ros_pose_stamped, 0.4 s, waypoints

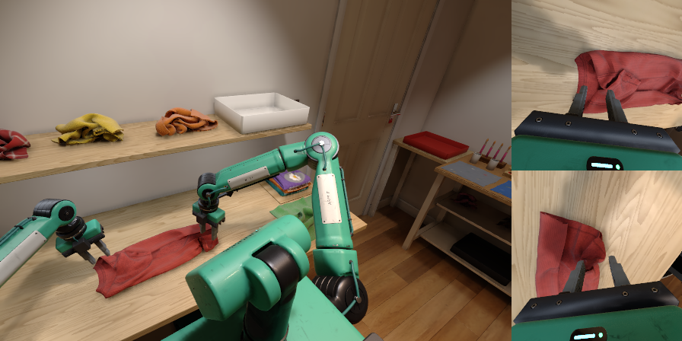R 526 -107 78, 4 2 -100, -92 -40 -4, 43. L 599 233 83, -1 -28 -96, -3 -96 28, 34. Base. Camera -118 170 757, 70 -51 -51, -56 -83 7
right_pose: {position: {x: 0.5260, y: -0.1065, z: 0.0781}, orientation: {x: -0.836, y: 0.548, z: -0.011, w: 0.017}}
right_gripper: {position: 0.0427}
left_pose: {position: {x: 0.5993, y: 0.2335, z: 0.0835}, orientation: {x: 0.989, y: -0.016, z: -0.003, w: 0.144}}
left_gripper: {position: 0.0341}
base: {forward: 0.0000, left: 0.0000, turn_left: 0.000}

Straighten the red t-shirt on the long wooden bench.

right_pose: {position: {x: 0.5197, y: -0.1043, z: 0.0675}, orientation: {x: -0.741, y: 0.672, z: -0.005, w: 0.000}}
right_gripper: {position: 0.0457}
left_pose: {position: {x: 0.5995, y: 0.2335, z: 0.0833}, orientation: {x: 0.990, y: -0.016, z: -0.003, w: 0.144}}
base: {forward: 0.0000, left: 0.0002, turn_left: 0.000}
